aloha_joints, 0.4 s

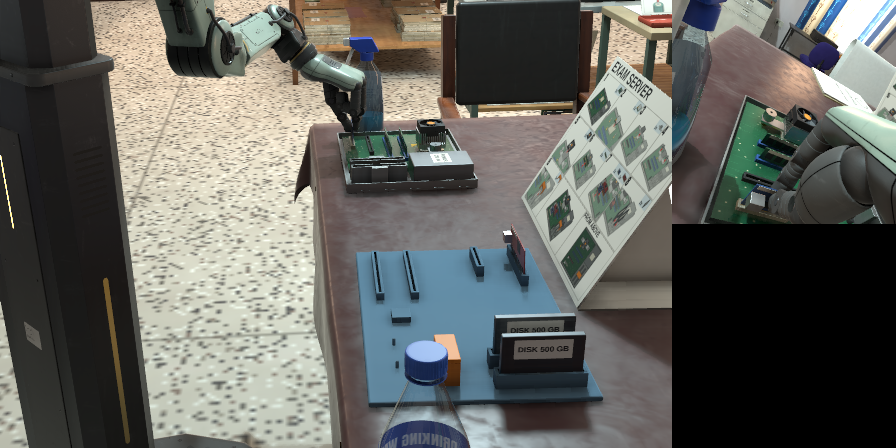R joints -28 19 73 -44 -84 89, 639 133 832, 14 -7 -99, 54 -83 14, 0, tips 19 48 148, 23 63 150, 8 54 76, -14 52 68. Torso joints 731. Base. Camera -669 -1157 1398, 64 66 -40, 71 -70 -2
[-0.496, 0.323, 1.266, -0.776, -1.468, 1.551, 0.00, 0.019, 0.048, 0.148, 0.023, 0.063, 0.150, 0.008, 0.054, 0.076, -0.014, 0.052, 0.068, 0.731, 0.000, 0.000, 0.000]

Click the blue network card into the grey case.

[-0.497, 0.326, 1.241, -0.776, -1.455, 1.565, 0.00, 0.029, 0.086, 0.129, 0.030, 0.024, 0.127, 0.008, 0.053, 0.076, -0.014, 0.052, 0.068, 0.730, 0.000, 0.000, 0.000]
